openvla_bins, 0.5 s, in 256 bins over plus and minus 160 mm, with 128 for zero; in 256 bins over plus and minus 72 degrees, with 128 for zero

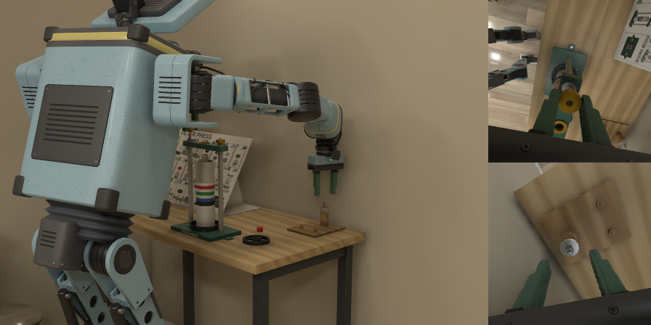R 264 94 2157, 0 99 16, -88 7 -46, 51. L -174 -114 2124, 0 99 17, 72 -12 68, 27. Base. Camera 570, 0 -99 -16

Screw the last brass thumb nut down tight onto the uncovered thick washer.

128 128 128 128 128 128 119 128 135 129 128 128 128 0 128 128 128
